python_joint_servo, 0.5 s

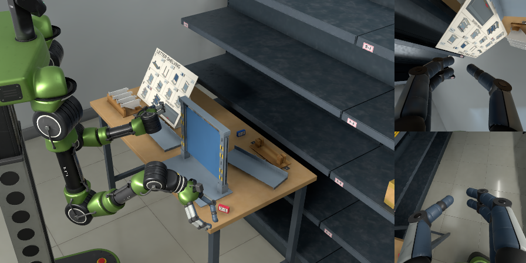R joints 34 -1 133 20 -74 101, 483 -508 289, 38 -66 -65, -87 -50 0, 23, tips 0 -21 145, 12 19 147, -12 19 147. L joints -15 1 104 -76 -111 -2, 533 333 230, 60 78 -16, -78 54 -30, 22, tips 0 20 145, 12 -19 147, -12 -19 147. Torso joints 617. Base. Camera 77 -1554 1421, 27 78 -57, 94 -33 0
right.servo_j([0.599, -0.023, 2.326, 0.344, -1.300, 1.771])
right.gripper.move(0.023)
right.move_thumb(0.000, -0.021, 0.145)
right.move_index(0.012, 0.019, 0.147)
right.move_middle(-0.012, 0.019, 0.147)
left.servo_j([-0.264, 0.018, 1.816, -1.320, -1.937, -0.027])
left.gripper.move(0.022)
left.move_thumb(0.000, 0.020, 0.145)
left.move_index(0.012, -0.019, 0.147)
left.move_middle(-0.012, -0.019, 0.147)
torso.move(0.617)
base.move(0.000, 0.000, 0.000)

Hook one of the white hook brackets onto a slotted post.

right.move_index(0.012, 0.020, 0.147)
right.move_middle(-0.012, 0.019, 0.146)
left.servo_j([-0.056, 0.002, 1.929, -0.953, -1.910, 0.169])
